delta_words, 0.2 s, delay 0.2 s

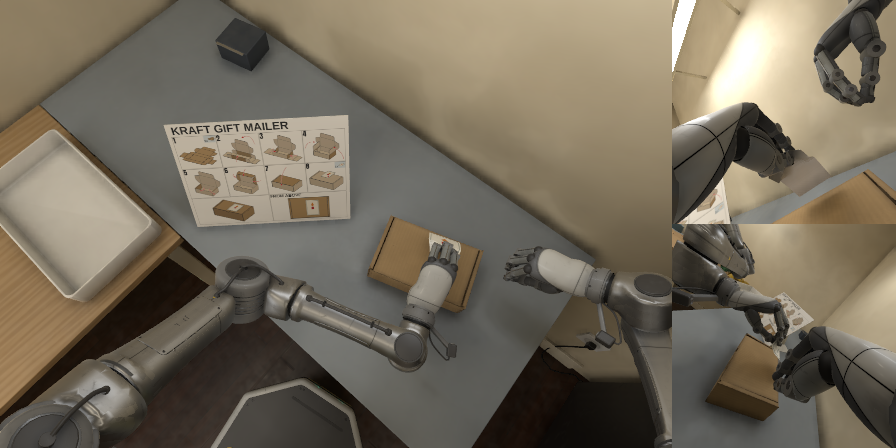R 361 832 198, -29 94 19, -79 -34 51, 0, tips 18 44 134, 25 55 135, 6 54 135, -11 55 132. L 229 845 248, 32 58 75, -23 82 -53, 0, tips 18 -46 134, 25 -57 135, 6 -58 135, -11 -52 131. Base. Camera 1026, -1 93 35, 100 2 0

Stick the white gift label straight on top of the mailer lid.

R right 0t500503500i500498499m500499500r500500500 L down 17 away 3 cw 2 tipleft 1t495490496i498508497m500503498r500499500 B500500500
